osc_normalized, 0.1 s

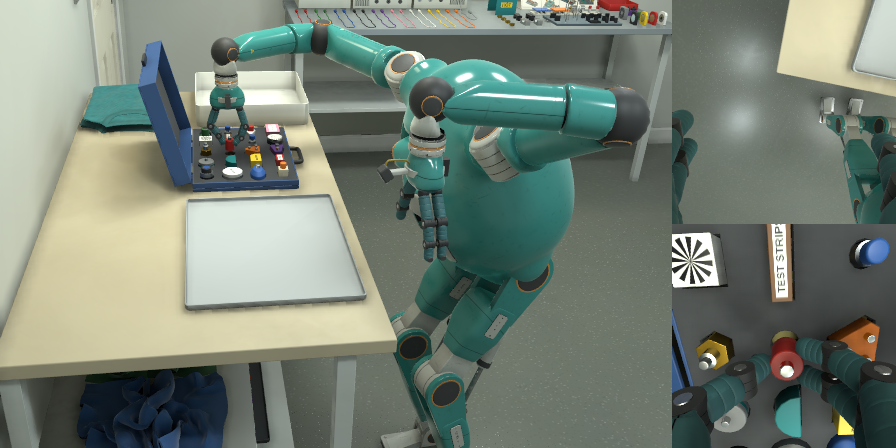R 494 -429 66, -1 1 -100, -99 14 1, 17, tips 0 -17 146, 12 16 147, -12 16 147. L 325 425 212, 1 0 -100, 0 -100 0, 126, tips 0 75 145, 12 -74 147, -12 -74 147. Base. Camera 832 1477 827, -29 -84 -46, -95 30 4

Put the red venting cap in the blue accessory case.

[0.000, 0.001, -0.007, 0.000, 0.000, 0.000, 0.97, 0.000, 0.000, 0.000, 0.000, 0.000, 0.000, 0.000, 0.000, 0.000, 0.000, 0.000, 0.000, 0.000, 0.000, 0.000, -1.00, 0.000, 0.000, 0.000, 0.000, 0.000, 0.000, 0.000, 0.000, 0.000, 0.000, 0.000, 0.000]
